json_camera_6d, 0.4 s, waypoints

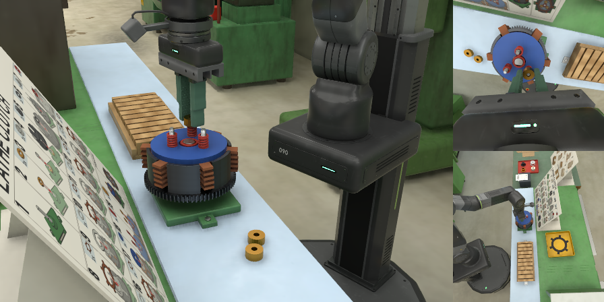R -55 -56 786, 0 90 43, -59 -35 73, 24. Base. Camera 429, 0 -90 -43
{"arm": {"position": [-0.055, -0.056, 0.786], "rotation": [-0.805, 0.254, -0.535, -0.593, -0.350, 0.725], "gripper": 0.024}, "base": [0.000, 0.000, 0.000]}

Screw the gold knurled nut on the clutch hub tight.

{"arm": {"position": [-0.055, -0.056, 0.786], "rotation": [-0.941, -0.147, 0.304, 0.338, -0.409, 0.848], "gripper": 0.010}, "base": [0.000, 0.000, 0.000]}
